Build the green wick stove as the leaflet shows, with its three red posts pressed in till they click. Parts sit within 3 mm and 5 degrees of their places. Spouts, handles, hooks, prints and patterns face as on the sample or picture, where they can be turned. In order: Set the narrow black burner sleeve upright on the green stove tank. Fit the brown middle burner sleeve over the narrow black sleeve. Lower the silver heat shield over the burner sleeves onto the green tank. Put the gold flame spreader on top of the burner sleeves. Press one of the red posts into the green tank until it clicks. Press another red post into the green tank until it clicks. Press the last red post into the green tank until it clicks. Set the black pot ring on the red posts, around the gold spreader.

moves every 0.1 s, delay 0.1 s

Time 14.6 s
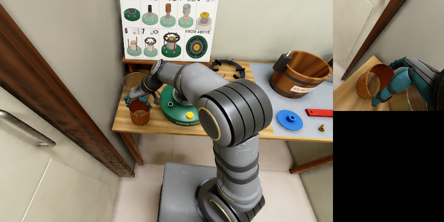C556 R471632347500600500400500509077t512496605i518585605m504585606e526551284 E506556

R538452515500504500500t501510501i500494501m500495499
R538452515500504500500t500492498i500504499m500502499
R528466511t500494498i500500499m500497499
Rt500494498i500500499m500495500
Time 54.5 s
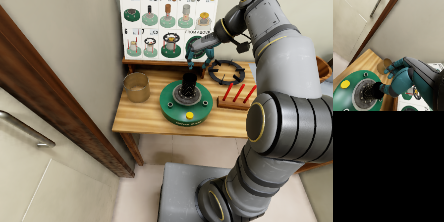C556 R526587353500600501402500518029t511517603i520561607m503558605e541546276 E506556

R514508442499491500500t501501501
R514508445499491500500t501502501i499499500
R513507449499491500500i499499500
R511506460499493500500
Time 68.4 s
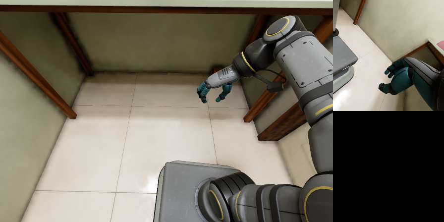C556 R533592323500600500400500501027t513519604i518559605m503559605e549545249 E506556

hold
R502508503500499498500
R505516506500499495500
R509531511500497491500
R513541515500496488500
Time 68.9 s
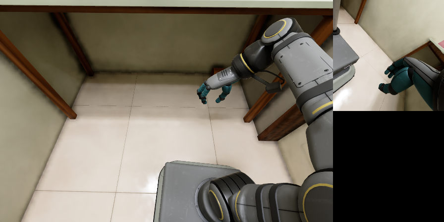C556 R534594324502600500400502500027t513519604i518559605m503559605e549545250 E506556

R516552519500495485500
R517556521501495484500
R518558521501495483500
R518558521501495483500
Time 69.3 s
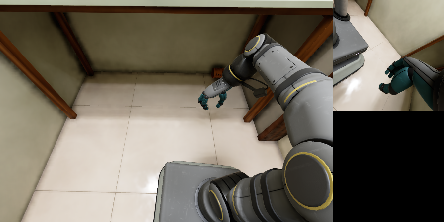C556 R540611330518598500402518495027t513519604i518559605m503559605e546544259 E506556

R518559521502495483500
R518559521502495483500
R518559521503495483500
R518559521503495483500
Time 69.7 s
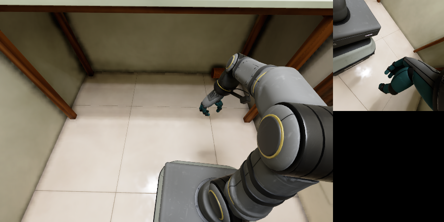C556 R547632338538592503408538490027t513519604i518559605m503559605e542545272 E506556

R518559522503495483500
R518559521503495483500
R517559521504495483500
R517559521504494483500
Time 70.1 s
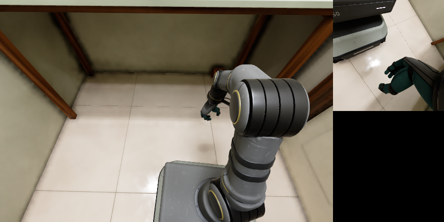C556 R554653345556582509419557486027t513519604i518559605m503559605e537551288 E506556

R518559522505494483500e476536544
R518560521505495483500
R518560521505495483500
R518560521505495484500
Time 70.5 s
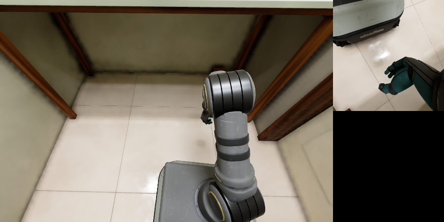C556 R561674353571568516434573484027t513519604i518559605m503559605e529563304 E506556

R518560522505494484500
R519559521506494484500
R517557520506495485500
R516552518506495486500
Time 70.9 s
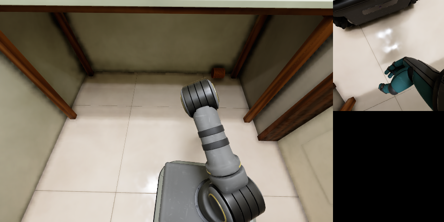C556 R568695360582552525451586484027t513519604i518559605m503559605e520584316 E506556

R512541515505496489500
R508529511504497492500
R504515506
R502506503
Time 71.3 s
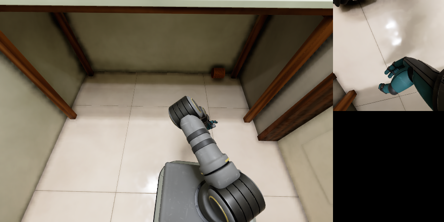C556 R573710366587537531465593487027t513519604i518559605m503559605e514605318 E506556

hold
hold
R500500500
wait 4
R499500500
hold
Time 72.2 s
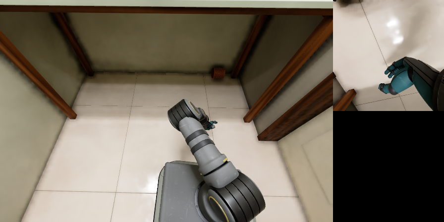C556 R574711367588536532466593488027t513519604i518559605m503559605e514608318 E506556

hold
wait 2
B504500500
B511500500
B521500500
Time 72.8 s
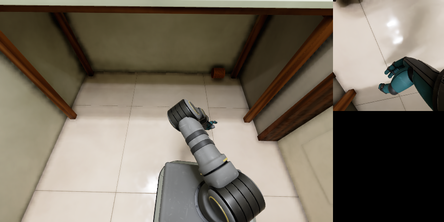C556 R573711367588536532466593488027t513519604i518559605m503559605e514608319 E506556

B529500500
B538500500
B545500500
B552500500
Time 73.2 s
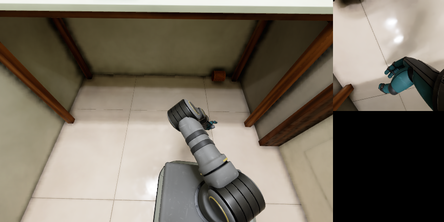C556 R573711367588536532466593488027t513519604i518559605m503559605e514608319 E506556

B557499500
B563499501
B568499501
B572500500
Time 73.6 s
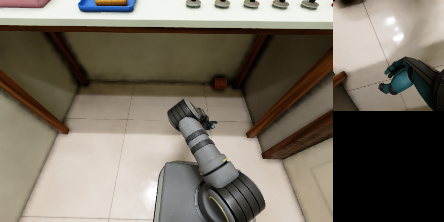C556 R573711367588536532466593488027t513519604i518559605m503559605e514608322 E506556

B574500500
B575500500
B575499500
B575499500
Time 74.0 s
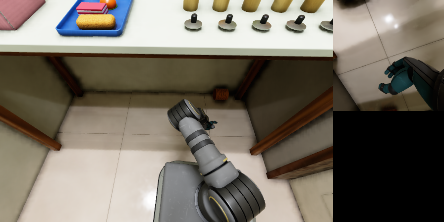C556 R573712367588536532466593488027t513519604i518559605m503559605e514608318 E506556

B573500500
B571500500
B567500500
B563499500
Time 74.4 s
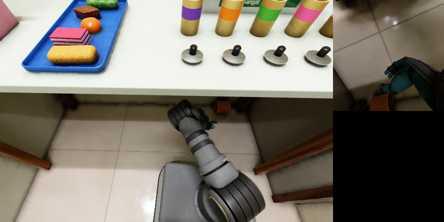C556 R573712367588536532466593488027t513519604i518559605m503559605e514608318 E506556

B557500500
B550500500
B543500500
B536499500
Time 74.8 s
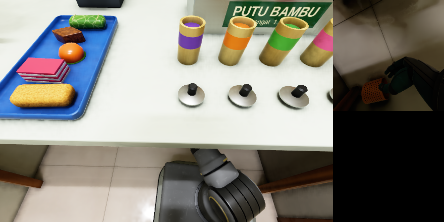C556 R573712367588536532466593488027t513519604i518559605m503559605e514608318 E506556

B528500500
B519500500
B510500500
hold
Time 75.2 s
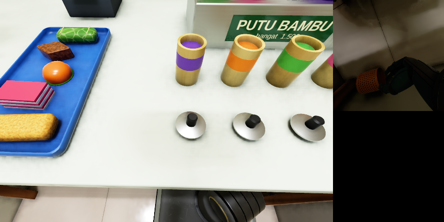C556 R573712367588536532466593488027t513519604i518559605m503559605e514608318 E506556

hold
hold
R504505504501500498500
R507511509501500496500
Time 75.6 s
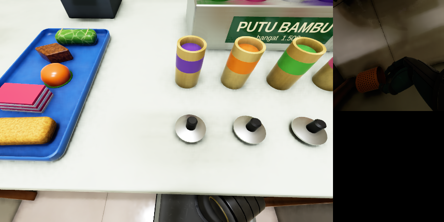C556 R573712367588536532466593488027t513519604i518559605m503559605e514608318 E506556

R512517515502500494500
R515520519503500492500
R516521519503500492500
R515518516503500493500
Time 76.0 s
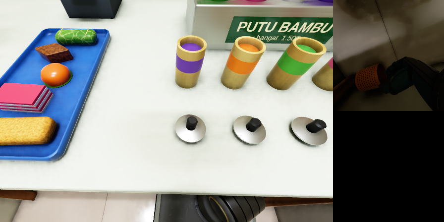C556 R577716371590530533472596490027t513519604i518559605m503559605e515618318 E506556

R514512511
R514507507501499498500
R515503505
R515501504
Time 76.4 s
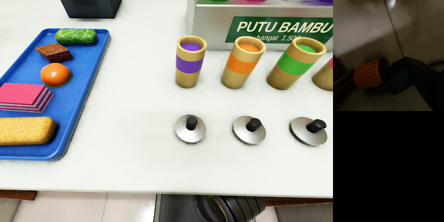C556 R582721376592523533478597492027t513519604i518559605m503559605e519628318 E506556

R515500503
R513500502
R509500502
hold
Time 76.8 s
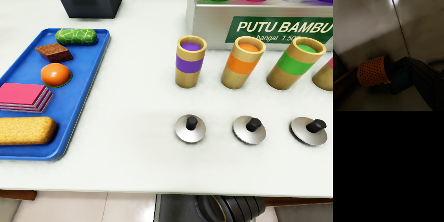C556 R587722377591523534479597492027t513519604i518559605m503559605e523629319 E506556

hold
hold
Rt500504500i500496500m501495500
hold
Ri500496500m500495500
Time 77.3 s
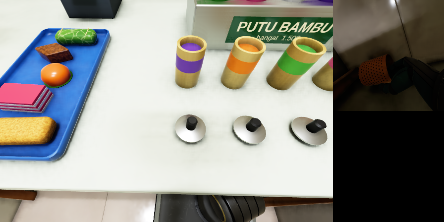C556 R589722378591523534479597492026t513520604i518559605m503559605e524629319 E506556

Rt500504500i500496500m500494500
Ri500496500m500495500
Rt500503500i500496500m500494500
Rt500503500i500495500m500494500
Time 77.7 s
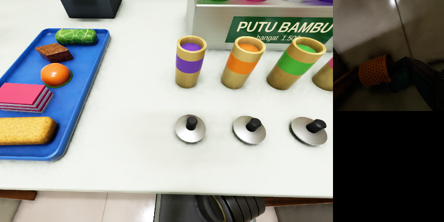C556 R588722378591523534479597492015t513525604i518553605m503551606e524629319 E506556

Rt499504500i500495500m500499499
Ri500495500
Rt500504500i500495500
Rt500504500i500495500m500501500
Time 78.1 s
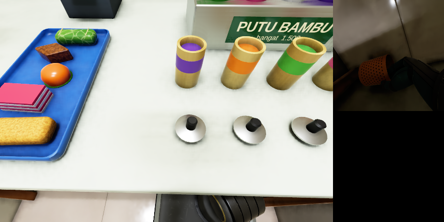C556 R588722378591523534479597492007t513528604i518548605m503549605e524629319 E506556

Rt500504500i500495500
Rt500504500i499500499
Rt500504500i499501499
Rt500501500i499497499
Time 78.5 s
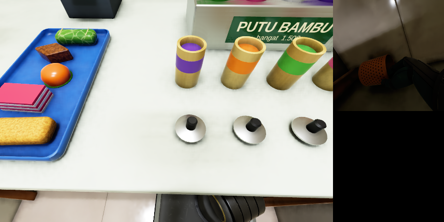C556 R588722378591523534479597492002t513532604i518544606m503550605e524629319 E506556

Rt502516493i499485494m500494497
Rt504530482i498473487m501489495
Rt507539470i497468479m501485492
Rt507538471i496469479
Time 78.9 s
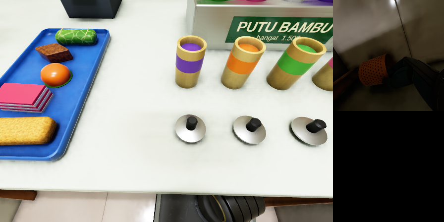C556 R588722378591523534479597492000t513536604i518543605m504548604e524629319 E506556

Ri496468479
hold
hold
hold
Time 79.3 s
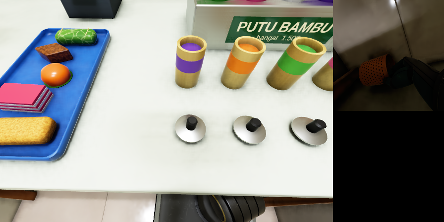C556 R588722377591523534479597492000t511536603i518542606m502547604e524629319 E506556

hold
hold
hold
R500500501
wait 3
R500497498499500502500t508536475i497471481m503488494
R500494495499500505500t507534477i497472482m503489494
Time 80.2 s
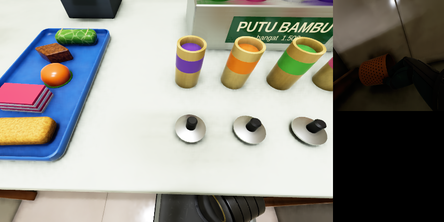C556 R588722378591523534479597492000t511536603i518542605m502547604e524630319 E506556

R501489491497500509500t507532479i497473484
R501486488496500512500t507531480i497474484m499491495
R500484487495500514500t507531481i497475485
R499483488494500516500t507530482
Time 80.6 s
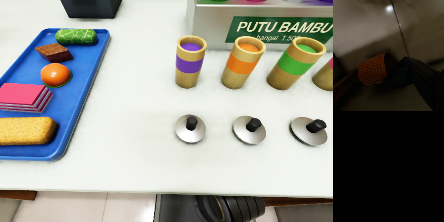C556 R589718374588534532468594488000t511536603i518542605m506546604e526621322 E506556

R497483490493500518500i497476486m498492496
R497483492493501519500
R497483493493500520500
R497483494493500520500
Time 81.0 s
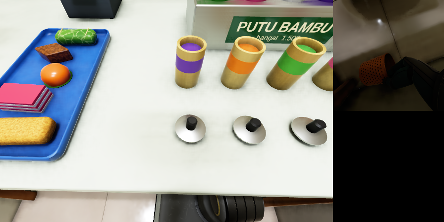C556 R587714371580552529451586482000t511535603i518542605m504546604e538604325 E506556

R497483494493500520500
R497484494493500519500
R498484494493500520500e535489490
R498484494493500520500e531493490
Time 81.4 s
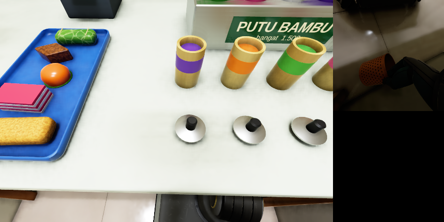C556 R585708368563574524431568475000t511535603i518542605m503546604e554595322 E506556

R498486494493500519500t508530482i497477486e528498491
R498487495494500517500
R499490496495500513500
R499492497497500509500
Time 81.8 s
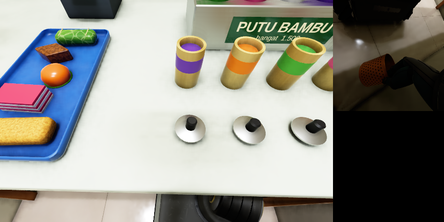C556 R584704366545588517418548470000t512535603i518542605m503546604e565593319 E506556

R499496498498500505500
hold
hold
hold
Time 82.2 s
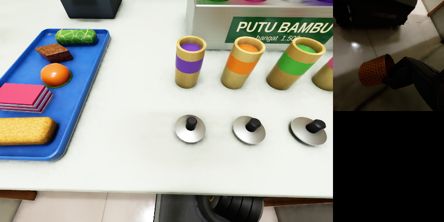C556 R583703365540591515415542469000t512535603i518542605m503546604e568594318 E506556

R500499500
B496500500
B489500500
B479500500
B470500500
B462500500
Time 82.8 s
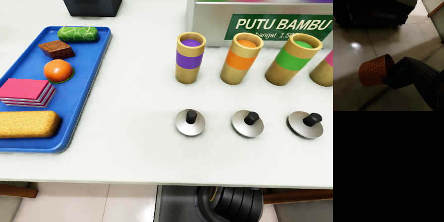C556 R583703365540591515415542469000t512535603i518542605m503546604e568594317 E506556

B455500500
B448500501
B441500501
B436500500
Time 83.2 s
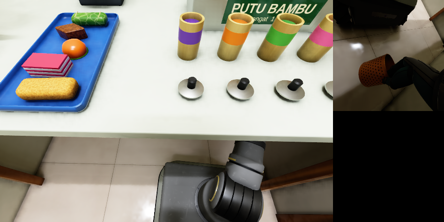C556 R583703365540591515415542469000t512535603i518542605m503546604e568594317 E506556

B431500500
B428500500
B426500501
B425500500
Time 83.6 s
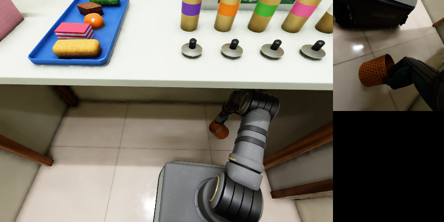C556 R583703365540591515415542469000t512535603i518542605m503546604e568594318 E506556

B425500500
B425500500
B428500501
B431500501
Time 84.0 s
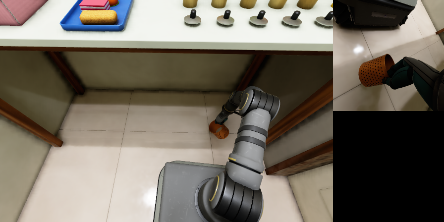C556 R583703365540591515415542469000t512535603i518542605m503546604e568594318 E506556

B435500500
B440500500
B446500500
B453500500
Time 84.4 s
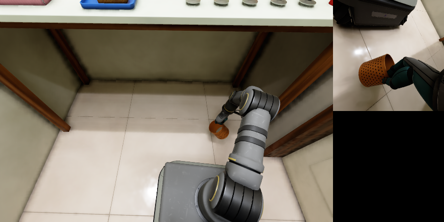C556 R584703365540591515415542469000t512535603i518542605m503546604e568594318 E506556

B460500500
B468500501
B476500501
B486500500
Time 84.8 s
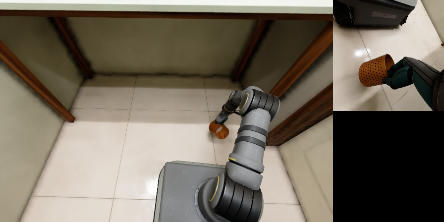C556 R584703365540591515415542469000t512535603i518542605m503546604e568594318 E506556

B494500500
hold
hold
R500498500
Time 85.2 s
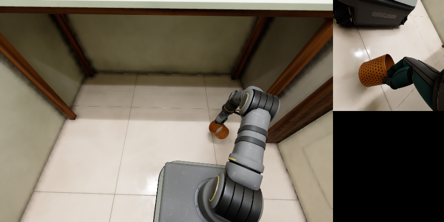C556 R583703365540591515415542469000t512535603i518542605m503546604e568594318 E506556

R497492499
R493482497500501500500
R488467494500502501500
R483454492499503501500
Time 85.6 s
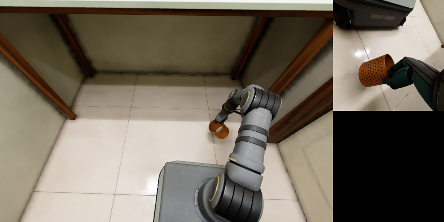C556 R582699365540591515415543469000t512535603i518542605m503546604e567591317 E506556

R480445490499504501500
R477440489499504501500
R477438488499504502500
R477438487499504502500
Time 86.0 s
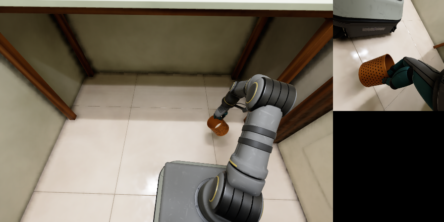C556 R575680361539591513413542473000t512535603i518542605m503546604e563575311 E506556

R477438486499504502500
R476438485499504502500
R476438485499504502500
R477439484499504501500
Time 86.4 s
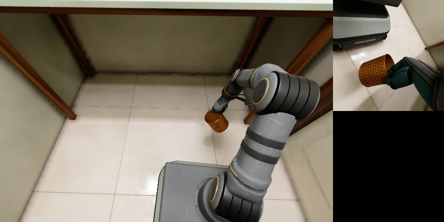C556 R567658356538592511411540477000t512535603i518542605m503546604e557560300 E506556

R477439483499504501500
R477439482499504501500
R477440482499504502500
R477440481499504502500
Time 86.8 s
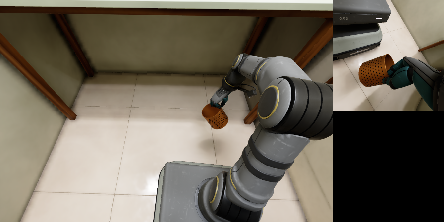C556 R558636350538592509410539481000t512535603i518542605m503546604e551550286 E506556

R477440481499504502500
R477440479499504502500
R477441478499504501500
R477441478499504501500
